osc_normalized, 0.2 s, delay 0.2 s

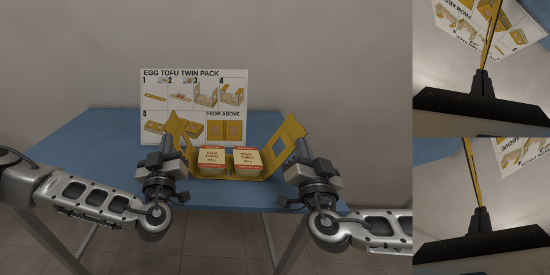R 526 -187 155, 97 -2 24, -6 94 32, 2. L 499 165 157, 96 16 24, -7 94 -33, 2. Base. Camera 128 12 417, 83 11 -55, 13 -99 0

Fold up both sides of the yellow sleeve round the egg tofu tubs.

[-0.003, 0.024, 0.002, -0.179, -0.007, -0.001, 1.00, 0.008, -0.080, 0.023, 0.334, 0.035, 0.001, 1.00, 0.000, 0.000, 0.000]
